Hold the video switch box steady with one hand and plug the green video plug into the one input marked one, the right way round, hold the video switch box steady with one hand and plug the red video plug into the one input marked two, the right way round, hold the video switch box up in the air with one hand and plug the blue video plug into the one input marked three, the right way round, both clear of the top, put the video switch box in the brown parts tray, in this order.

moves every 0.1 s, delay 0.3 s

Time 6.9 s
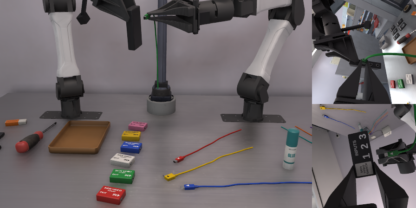C520 R488517441585548479535478591043 L496517455408509462504599514010

hold
hold
hold
hold
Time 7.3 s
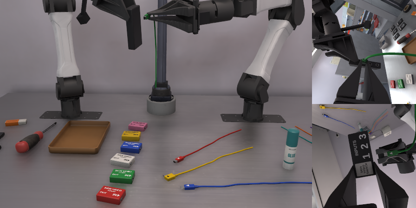C520 R488517441585548479535478591043 L496517455408509462504599514010

hold
hold
hold
hold
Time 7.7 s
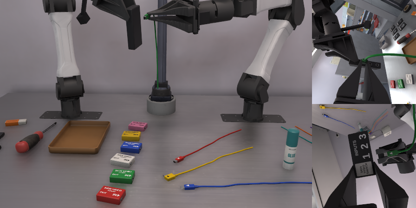C520 R488517441585548479535478591043 L496517455408509462504599514010

hold
hold
hold
hold
